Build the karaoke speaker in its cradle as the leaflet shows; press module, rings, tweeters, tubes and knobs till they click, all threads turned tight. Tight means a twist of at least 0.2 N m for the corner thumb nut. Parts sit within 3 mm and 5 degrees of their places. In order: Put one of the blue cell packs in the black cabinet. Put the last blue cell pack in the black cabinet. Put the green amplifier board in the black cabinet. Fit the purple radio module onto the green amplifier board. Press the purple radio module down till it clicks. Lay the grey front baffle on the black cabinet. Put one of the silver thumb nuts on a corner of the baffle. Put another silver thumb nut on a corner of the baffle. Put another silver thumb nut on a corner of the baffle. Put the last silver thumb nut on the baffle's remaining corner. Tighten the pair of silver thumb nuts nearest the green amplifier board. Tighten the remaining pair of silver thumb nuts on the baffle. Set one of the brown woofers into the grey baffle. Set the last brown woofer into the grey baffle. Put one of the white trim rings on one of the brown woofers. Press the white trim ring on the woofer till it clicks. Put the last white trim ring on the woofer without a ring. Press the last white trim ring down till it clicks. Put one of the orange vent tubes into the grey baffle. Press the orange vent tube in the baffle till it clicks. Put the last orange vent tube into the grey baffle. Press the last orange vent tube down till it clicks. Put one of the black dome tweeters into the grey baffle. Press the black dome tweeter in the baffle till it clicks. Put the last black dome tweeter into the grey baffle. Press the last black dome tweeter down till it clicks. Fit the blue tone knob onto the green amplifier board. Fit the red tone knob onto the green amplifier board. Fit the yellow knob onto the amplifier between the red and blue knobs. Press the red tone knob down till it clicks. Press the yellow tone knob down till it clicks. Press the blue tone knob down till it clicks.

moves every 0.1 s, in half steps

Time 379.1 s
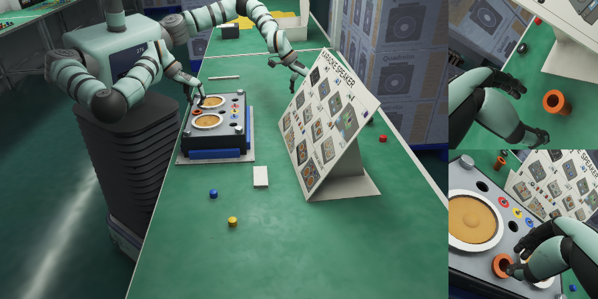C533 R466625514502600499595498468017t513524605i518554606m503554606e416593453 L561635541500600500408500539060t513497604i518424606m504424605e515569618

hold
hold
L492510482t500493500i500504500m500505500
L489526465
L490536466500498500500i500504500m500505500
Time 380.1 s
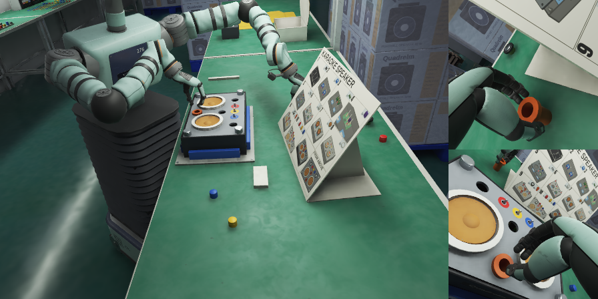C533 R466625514502600499595498468017t513524605i518554606m503554606e416593453 L560644534500600500408500539038t513486604i518434606m504436605e518574610

Lt500496500i500505500m500505500
Li500506500m500505500
Lt500497500i500506500m500505500
Lt500501500i500506500m499500500
Lt499500500i500501500m500501500
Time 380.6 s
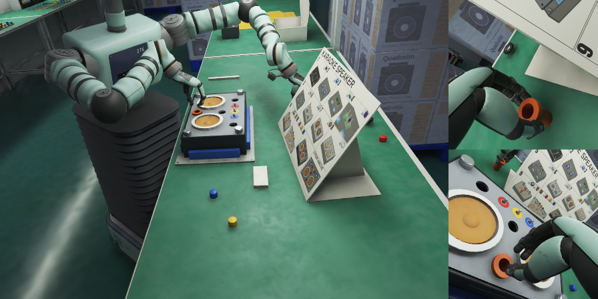C533 R466625514502600499595498468017t513524605i518554606m503554606e416593453 L560644534500600500408500539032t513485604i518441606m503440606e518574610

Lt500494499i500503499m500502499
Lt501488498i500506498m500504499
hold
R496494499 L497492500m500504499
R490478488 L497472500
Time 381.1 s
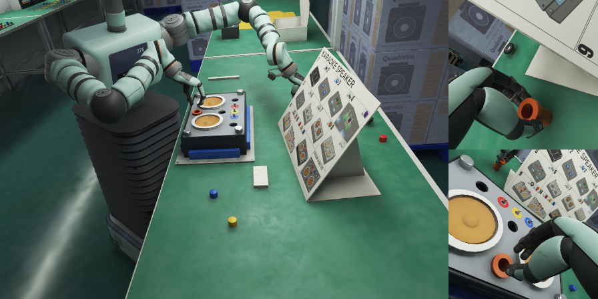C533 R465624513502600499595498468017t513524605i518554606m503554606e416593453 L560643534500600500408500539029t513483604i518441605m503441605e518574611

R481462471 L497446500
R465458443 L496420499
R450462415e412500442 L493404499
R443470400500498503500e390516442 L476410494
R441478396e378522449 L454428485
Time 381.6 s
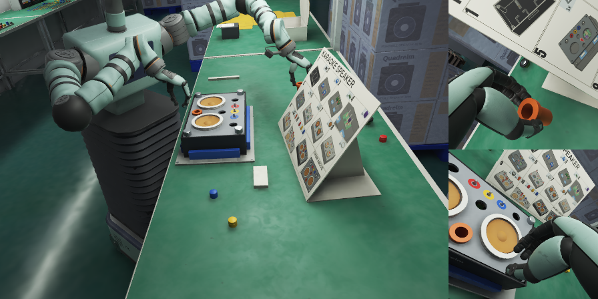C533 R454615493501600500595499469017t513524605i518554606m503554606e397590440 L557622533500600500408500539029t513483604i518441605m503441605e515566614

R441484396e370524461 L427448478501498501500t501488498i499507499m500505499
R440488395e365524475 L403464472501496501500t501487497i499508498
R440490395499498501500e365520489 L391478467500496500500t502486497
R440490395e370516502 L386488464500496500500m501505498
R440490395e380512511 L384494466501496501500
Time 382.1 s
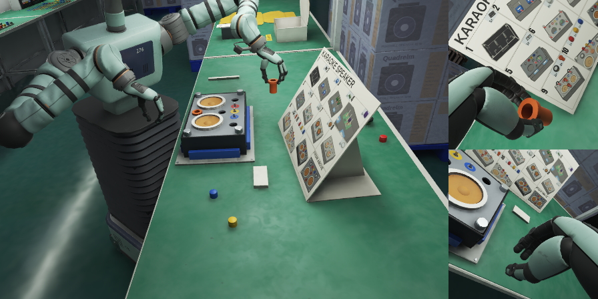C533 R438612463501600500596499471017t513524605i518554606m503554606e360595434 L530615524500600500407500536028t513482604i517442605m503441605e515559608

R441490396499500501500e396508518 L386498467t501487497e498472435
R444490399e413508523 L387500466501496501500
R447490407499498501500e431510524 L387500466
R455494425e455512519 L388500467500496503500
R470496447e476510511 L394500470
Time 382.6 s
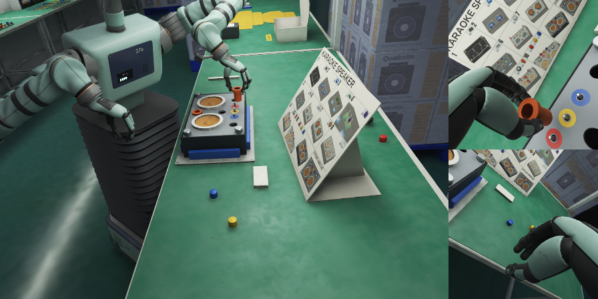C533 R425610439500600500596500472017t513524605i518554606m503554606e337598440 L499616514500600500405500532028t514482604i517442605m504441605e512550587

R485496472e492506503 L413500476500498500500
L433502484500498500500
L463518493
L489530500
L500522503
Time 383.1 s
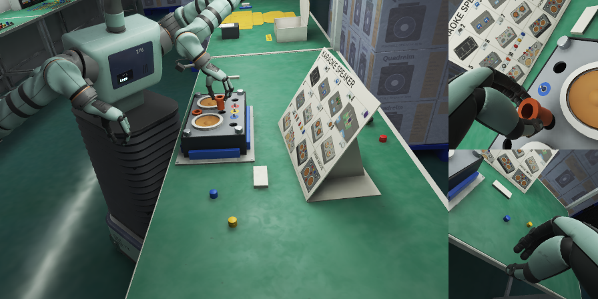C533 R424610436500600500596500472017t513524605i518554606m503554606e335598441 L487621511500600500405500531028t514482604i517442605m504441605e507548573

Lt500486497i500508498
L500498503
hold
hold
hold
R502496504 L502498504
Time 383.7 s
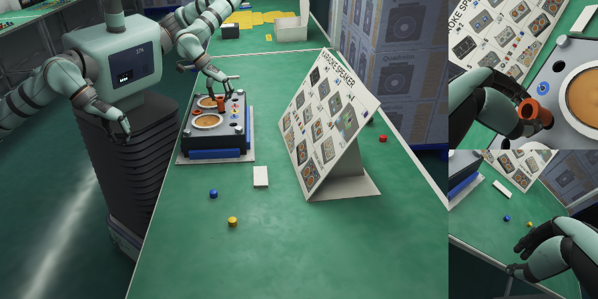C533 R424610436500600500596500472017t513524605i518554606m503554606e335598441 L487621511500600500405500531028t513482604i518442605m504441605e507548572

R503498506 L503498506
L502498507
hold
R500496503
hold
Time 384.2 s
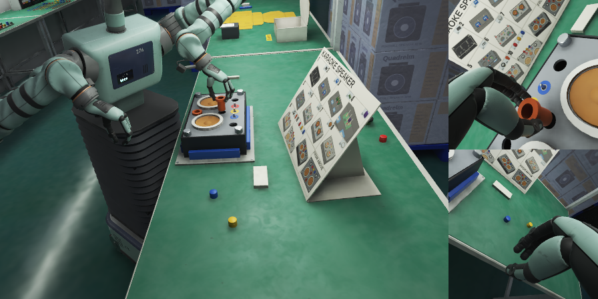C533 R424610437500600500596500472017t513524605i518554606m503554606e335598440 L487621511500600500405500531028t513482604i518442605m504441605e508549573

L501498501500500503500
L504500501503500508500
L504502501508500512500
L504502501508500512500
L504504501505500513500
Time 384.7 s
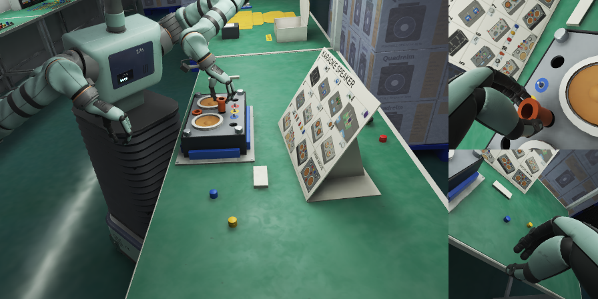C533 R424610437500600500596500472017t513524605i518554606m503554606e336598440 L488622511491599505406489531028t513482604i518442605m504441605e509550575

L503506503503500508500
L502506504
L503504503
L503500500500500497500
L499500501497500492500
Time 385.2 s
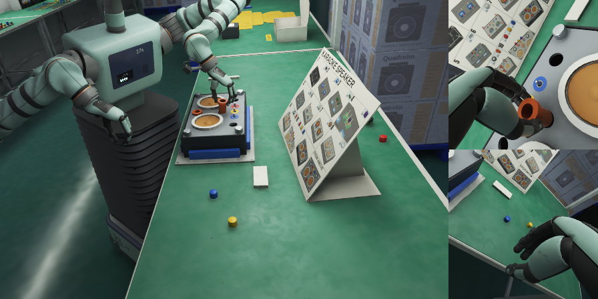C533 R424610437500600500596500472017t513524605i518554606m503554606e335598440 L489624511490599506406488531028t513482604i518442605m504441605e510552575

L493500504495500487500
L490502507494500483500
L492502506494500483500
L494498503497500489500
hold
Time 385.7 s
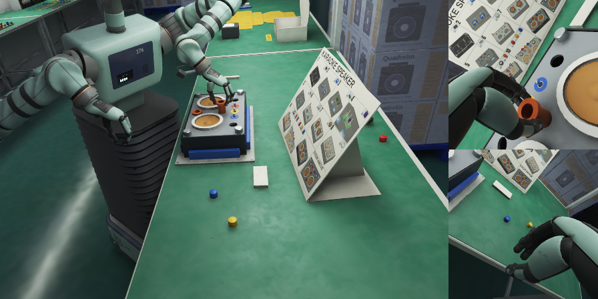C533 R424610437500600500596500472017t513524605i518554606m503554606e336598440 L487625511502600502405501531028t513482604i518442605m504441605e507550570

hold
L499512504
L499526504
L500532503
L500528503
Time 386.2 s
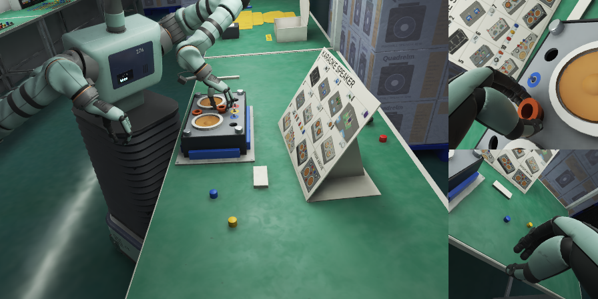C533 R424610437500600500596500472017t513524605i518554606m503554606e336598440 L487631512502600502405501531028t513482604i518442605m504441605e508553568

L500516503
hold
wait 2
Lt501490498i500506499m500504499
Lt500497500i500502500m500501500
Lt500501500i500499500m500499500
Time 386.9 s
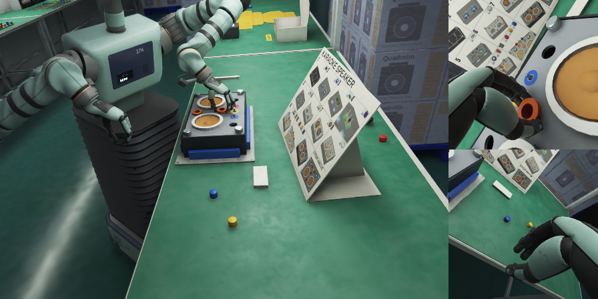C533 R424610437500600500596500472017t513524605i518554606m503554606e336598440 L487632512502600502405501531030t513483604i518441605m504440605e508554568

Lt500501500i500499500m500499500
Lt500502500i500498500m500498500
Lt500502500i500497500m500497500
Lt500505500i500493500m500494500
Lt500506500i500492500
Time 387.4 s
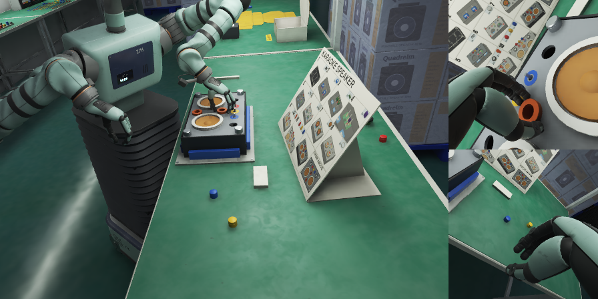C533 R424610437500600500596500472017t513524605i518554606m503554606e336598440 L487632512502600502405501531037t512486604i518436605m504436605e508554568

Li500493500m500495500
Lt501505500
L499496504m500497500
L499484504497500500500i500501500
L500472506494500500500t500499500i500502500m500498500
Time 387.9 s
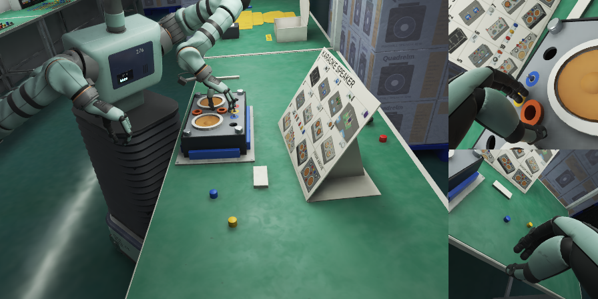C533 R424610436500600500596500472017t513524605i518554606m503554606e336598440 L487630512502600501405502532047t513491604i518432605m504432605e508553568

L499478504t500497500m499500500
L499490504497500500500m500501500
hold
hold
Lt500497500i500503500m500503500
Lt499492500i500508500m500508500
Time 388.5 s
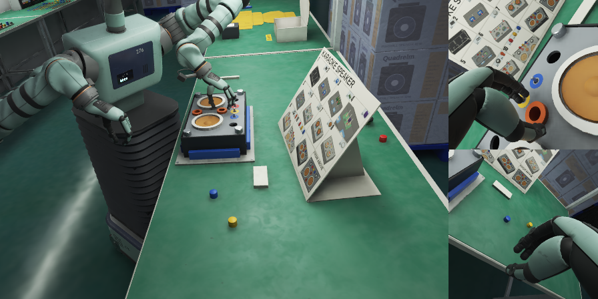C533 R424610437500600500596500472017t513524605i518554606m503554606e336598440 L487629512502600499405502532042t513488604i518434605m504433605e508552570

Lt499488500i500512500m500512500
Lt500495500i500505500m500505500
Lt501489498i499507499m500503499
Lt500501500i500502500m500502500
Lt500498500i500503500m500503500
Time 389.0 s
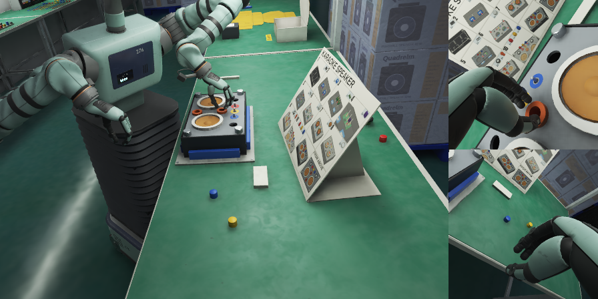C533 R424610437500600500596500472017t513524605i518554606m503554606e336598440 L487629512502600499405502532019t513476603i517445605m504443605e508552570

Lt500497500i500503500m500501500
Lt502478493i499514495m500507497
Lt500500501i500501500m500501500
Lt501491497i500506498m500505499
L500504503t499510503i501493503m500498502
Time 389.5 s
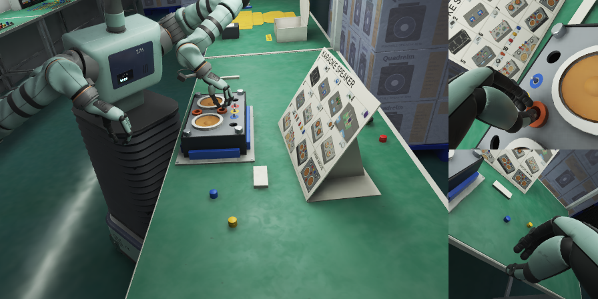C533 R424610437500600500596500472017t513524605i518554606m503554606e336598440 L487629512502600499405502532006t513468603i517452604m504448604e508552570

L500512503m500498501
L499516501e508520491
L500516503i500497500e504520493
L502522504t500505501i500496500e507520496
L502526504m500498501e507526493
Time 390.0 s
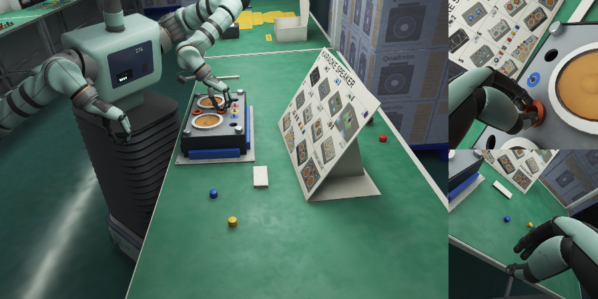C533 R424610437500600500596500472017t513524605i518554606m503554606e336598440 L487630512502600498405503532011t513471603i518448605m504447605e509554569

L503526503t500507502i500496501e504524490
L503524503e500514489
L503504503t500502501i500499500m500500501e500500497
L503486503t501494499i500504499m500502500
L500484503t501488496i500509497m500504498
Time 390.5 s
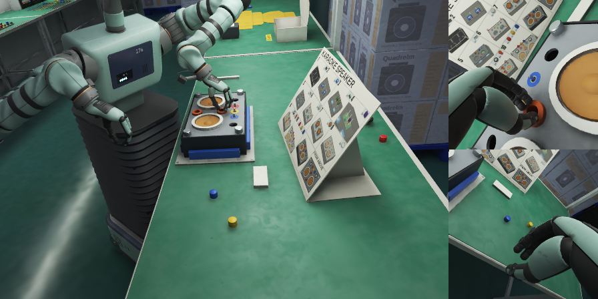C533 R425611436500600500596500472017t513524605i518554606m503554606e336598440 L487630512501600499405501532011t513471603i518448604m504447605e509554570

Lt500505501i500498501m500499500
L496492504
Lt499510503
L502494504t500507501i500495500m500496500
L507480510500508500500t500509500i500491500m500492500
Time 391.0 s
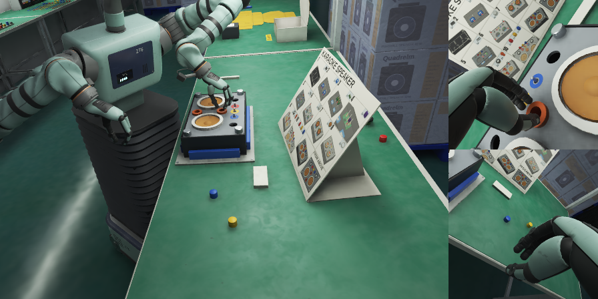C533 R424610437500600500596500472017t513524605i518554606m503554606e335598440 L487628512502600499405502532017t513476604i518446605m503445605e508553570

L516464518501518501500t500514500i500487500m500487500
L531462537500538503500t500517500i500484500m500484500
L549466554499556501500t500516500i500485500m500485500
L571470561499554499500m500490500
L590472559500538500500
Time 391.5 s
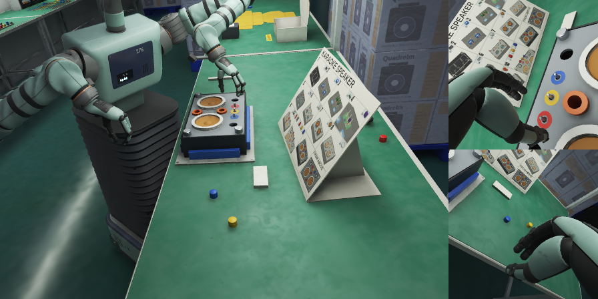C533 R424610437500600500596500472017t513524605i518554606m503554606e335598440 L498619522501600499423501564059t513496604i518425605m503425605e515557602

L603482545501504499500
L610494529501472499500
L614504516501446501500
L614510510501434501500
L614514510501436499500
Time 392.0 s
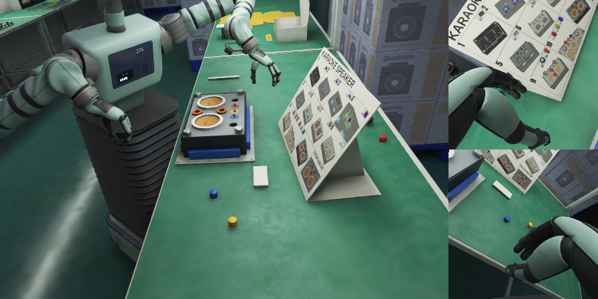C533 R424610437500600500596500472017t513524605i518554606m503554606e336598440 L529619530499600499408499540062t513498604i518423605m503423605e514560614

L615518512501446499500
L612526515501462499500e510514466
L610530517500478497500
L610532520
L610536523501502499500
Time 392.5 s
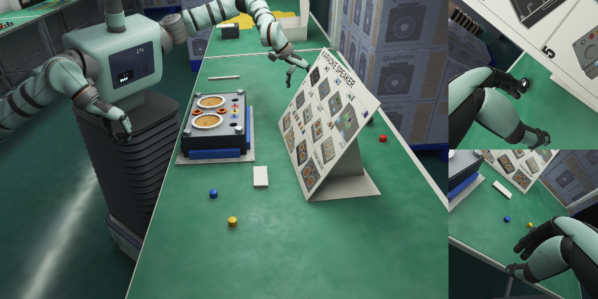C533 R424610437500600500596500472017t513524605i518554606m503554606e335598440 L560626534499600500401499510062t513498604i518423605m503423605e516565608

L607540526501512499500
L604540526500520497500
L600542528500526497500
L593540526499530499500
L574532520497526497500
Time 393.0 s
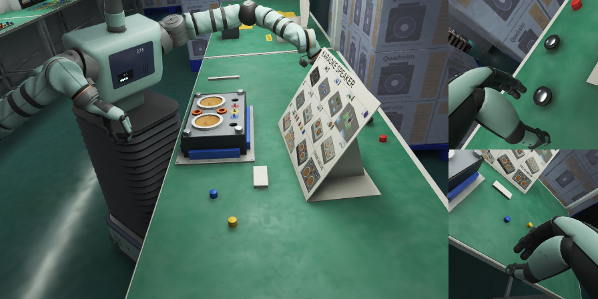C533 R425610437500600500596500472017t513524605i518554606m503554606e335598440 L589638542498600501405498530062t513498604i518423605m503423605e519577604

L551522512498520496500
L524512506500512497500
hold
hold
L496496499500500500500
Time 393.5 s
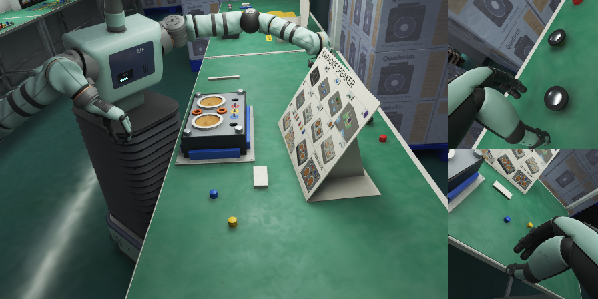C533 R425610437500600500596500472017t513524605i518554606m503554606e335598440 L596641544500600500408500539062t513498604i518423605m503423605e519582601

hold
hold
L497498500
hold
hold
L493496499
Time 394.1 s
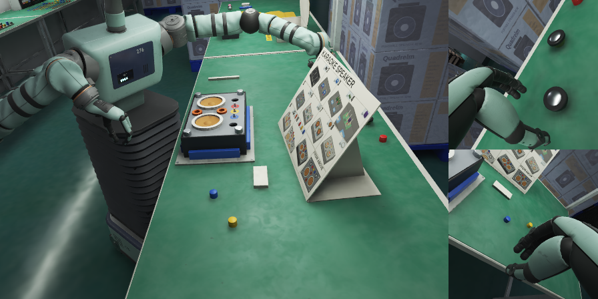C533 R425610437500600500596500472017t513524605i518554606m503554606e335598440 L596641544500600500408500539062t513498604i518423605m503423605e519582601

hold
hold
hold
L496510480t500494500i500505500m500505500
L494524462
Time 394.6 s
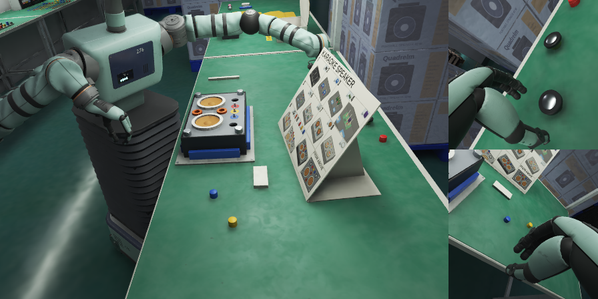C533 R424610437500600500596500472017t513524605i518554606m503554606e335598440 L596642542500600500408500539060t513497604i518424605m503424605e520583599

L493534463t500494500i500505500m500505500
L495536476t500495500i500505500m500505500
L495522490t500495500i500505500m500505500
Lt500495500i500505500m500505500
Lt500496500i500505500m500505500
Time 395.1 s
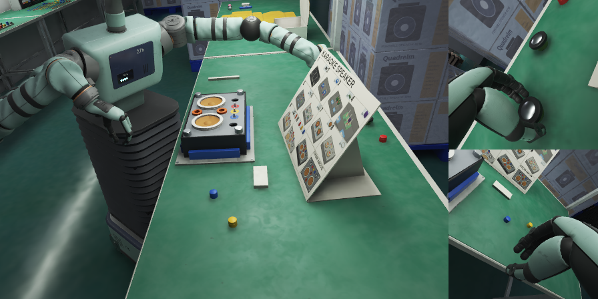C533 R425610437500600500596500472017t513524605i518554606m503554606e335598440 L595650536500600500408500539042t513488604i518434605m504433605e519587593

Lt500496500i500505500m500505500
Lt500496500i500505500m500505500
Lt500496500i500505500m500505500
Lt499500500i500505500m500505500
Lt500499500i500501500m500499500
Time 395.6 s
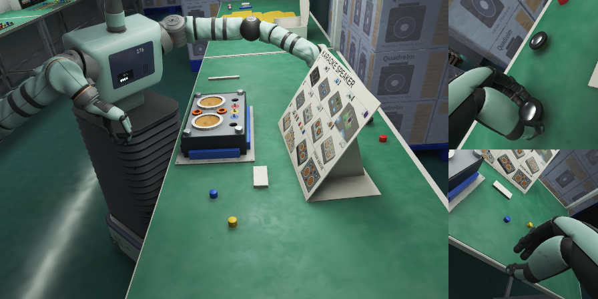C533 R425610437500600500596500472017t513524605i518554606m503554606e335598440 L595650536500600500408500539034t513486605i518439606m503440605e519587593

Lt500494499i500502499m500500499
Lt501488498i500505499m500501499
Lt501487498i500507499m500504499
Lt501491499i500506499m500503500
Lt501490499i499508499m500504500
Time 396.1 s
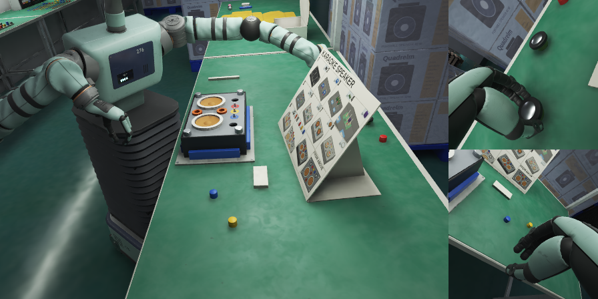C533 R425610437500600500596500472017t513524605i518554606m503554606e335598440 L595650536500600500408500539032t513484604i518439605m503439605e519587593

Lm500504499
hold
L499496501
hold
hold
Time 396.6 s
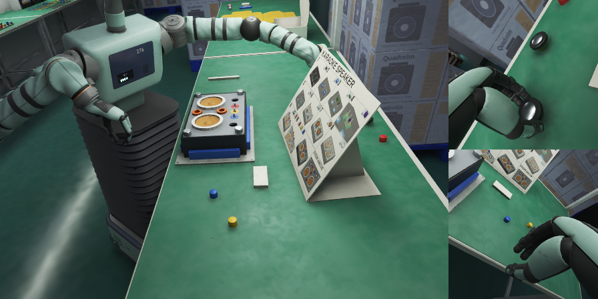C533 R425610437500600500596500472017t513524605i518554606m503554606e335598440 L595650536500600500408500539032t513484605i517440606m503439605e519587593

L494474503e500482500
L488450508500502500500
L467432518500508500500
L444424527500516500500
L425428531500526500500t501487497i500508498
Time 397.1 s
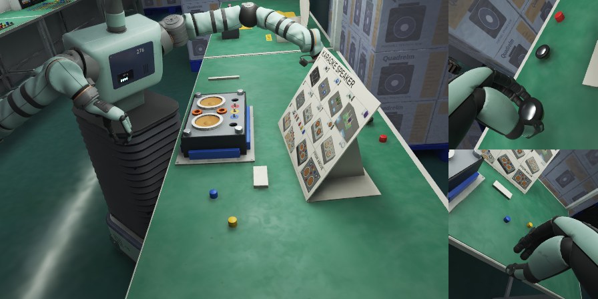C533 R425610437500600500596500472017t513524605i518554606m503554606e335598440 L587635540501600500412500547032t513484605i517440606m503439605e519577604

L410436526499534501500
L400446516500544503500
L393456507500552503500t501488498
L391462500500556503500
L389466495500558503500
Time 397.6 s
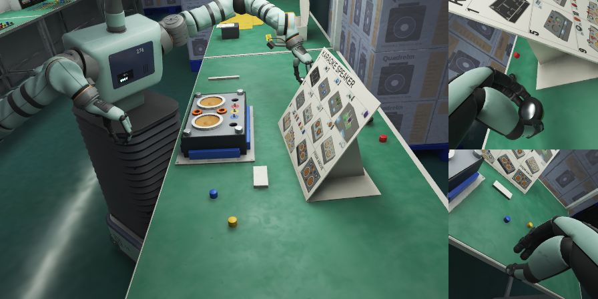C533 R425610437500600500596500472017t513524605i518554606m503554606e336598440 L559623543501600500441500581032t513484604i518440605m503439605e512568625

L389468493500560503500
L389472493500562503500
L388474491500562503500
L388476488500562503500e493488507
L388478488500564503500
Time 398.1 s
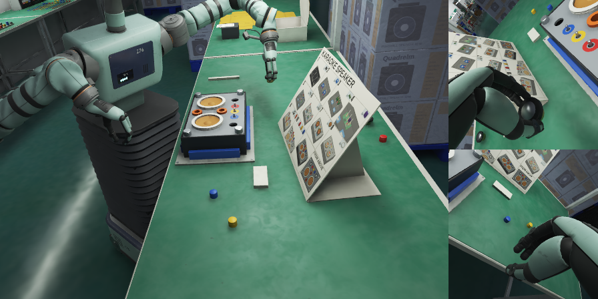C533 R425610437500600500596500472017t513524605i518554606m503554606e336598440 L529616540500600501495499600032t513484604i518440605m503439605e508564632

L388480488500564503500
L389488487500562503500
L395500484499560501500
L415522483499552501500
L437544485501542501500
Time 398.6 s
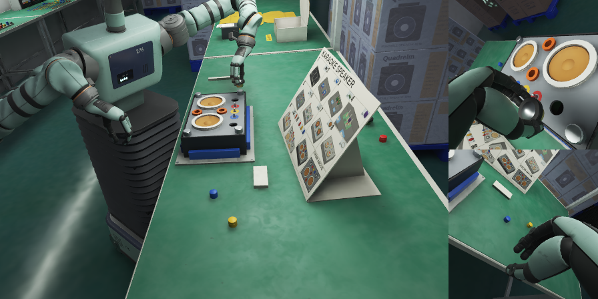C533 R424610437500600500596500472017t513524605i518554606m503554606e336598440 L502619536500600501547499588032t513484604i518440605m503439605e510565628

L461550491501526501500
L480542495499512501500
L490524499
L496506502500502500500
hold
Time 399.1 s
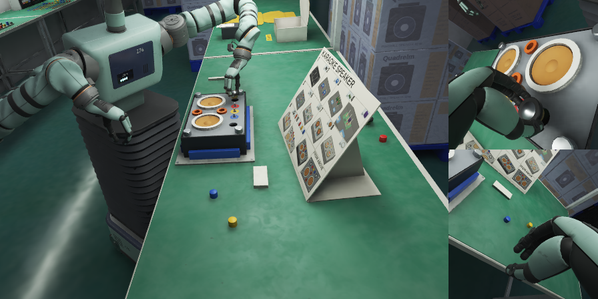C533 R424610437500600500596500472017t513524605i518554606m503554606e336598440 L498627535500600501555499583032t513484604i518440605m503439605e513570624

hold
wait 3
L501498501
hold
hold
hold
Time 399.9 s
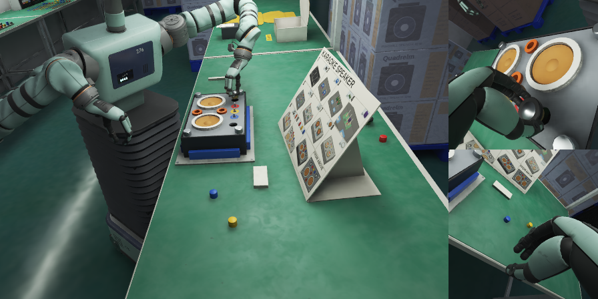C533 R424610437500600500596500472017t513524605i518554606m503554606e336598440 L499627534500600501555499584032t513484604i518440605m503439605e513570624

L496500502506500497500
L496502502512500492500
L496502499514500491500
L496504499512500492500
L497504500507500496500
